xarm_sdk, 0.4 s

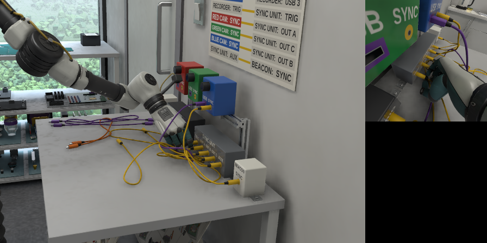R 254 -765 21, 31 -32 -90, -67 -74 3, 6, tips 18 32 106, 18 63 108, 6 43 74, -10 40 64, -22 39 59. Base. Camera -857 -1207 494, 88 36 -31, 39 -92 3
arm.set_servo_cartesian([254.1, -765.1, 21.4, 177.9, -26.1, -41.3])
arm.set_gripper_position(56)
arm.move_thumb(17.6, 31.8, 106.5)
arm.move_index(17.7, 63.2, 107.7)
arm.move_middle(6.3, 43.2, 73.6)
arm.move_ring(-10.0, 40.3, 63.6)
arm.move_little(-21.5, 39.0, 59.0)
base.move(0.0, 0.0, 0.0)

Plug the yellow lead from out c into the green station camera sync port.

arm.set_servo_cartesian([245.0, -754.0, 35.4, 177.9, -26.0, -41.3])
arm.set_gripper_position(40)
arm.move_thumb(17.5, 31.8, 106.9)
arm.move_index(17.9, 61.7, 108.3)
arm.move_middle(6.3, 43.2, 74.1)
arm.move_ring(-10.0, 40.3, 65.7)
arm.move_little(-21.2, 39.0, 59.1)
base.move(0.1, -0.1, 0.0)
